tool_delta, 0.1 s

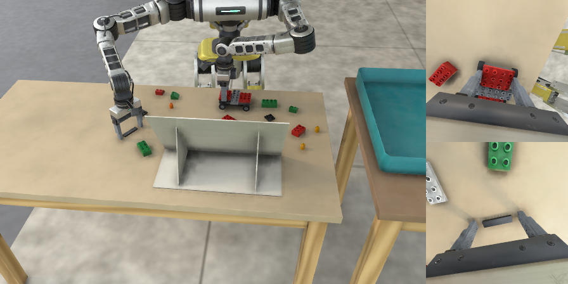R -345 932 1162, 0 100 0, -66 0 -75, 88. L 24 896 1344, 1 100 0, 15 0 99, 63. Base. Camera 948, -2 65 76, 100 3 0

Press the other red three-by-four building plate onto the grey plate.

R500500500 L499500501500500500490 B500500500
